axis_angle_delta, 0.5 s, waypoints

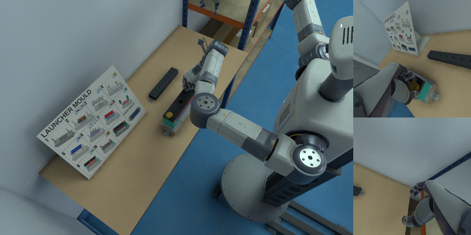R 570 -440 323, 0 0 -100, 91 -42 0, 67, tips 15 6 124, 24 88 125, 7 88 125, -10 40 66, -21 39 60. L 528 -101 139, 0 0 -100, -66 -75 0, 20, tips 15 -29 124, 24 -64 125, 6 -63 125, -9 -40 59, -21 -40 54. Base. Camera 324 591 1045, 19 -48 -86, -93 -37 0

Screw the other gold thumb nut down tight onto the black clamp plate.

right position: 0.0 0.0 0.0; gripper: 6.7; thumb: 0.0 0.0 0.0; index: 0.0 0.0 0.0; middle: 0.0 0.0 0.0; ring: 0.0 0.0 0.0; little: 0.0 0.0 0.0
left position: 0.0 -0.1 0.0; rotation: 0.00 0.00 -1.00 23.2; gripper: 0.5; thumb: 0.3 -2.9 -1.1; index: -0.3 1.6 -0.5; middle: -0.1 1.4 -0.6; ring: -0.1 -0.2 -0.2; little: 0.0 -0.2 -0.3
base: 0.0 0.0 0.0
